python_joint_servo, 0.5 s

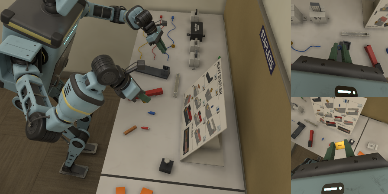R joints 100 56 -35 94 -95 96 -7, 569 -357 379, 50 35 -79, 62 -78 5, 29. L joints 71 43 -41 114 -136 87 36, 573 236 147, 56 -11 -82, -20 -98 0, 14. Torso joints 426. Base. Camera 694 -1038 1087, -12 69 -72, 98 17 0
right.servo_j([1.748, 0.984, -0.602, 1.643, -1.656, 1.673, -0.131])
right.gripper.move(0.029)
left.servo_j([1.236, 0.753, -0.711, 1.988, -2.369, 1.521, 0.626])
left.gripper.move(0.014)
torso.move(0.426)
base.move(0.000, 0.000, 0.000)

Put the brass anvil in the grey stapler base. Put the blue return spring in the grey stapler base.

right.servo_j([1.747, 0.986, -0.601, 1.643, -1.654, 1.673, -0.132])
right.gripper.move(0.019)
left.servo_j([1.237, 0.752, -0.712, 1.989, -2.370, 1.522, 0.628])
left.gripper.move(0.010)
base.move(-0.006, 0.083, -0.096)
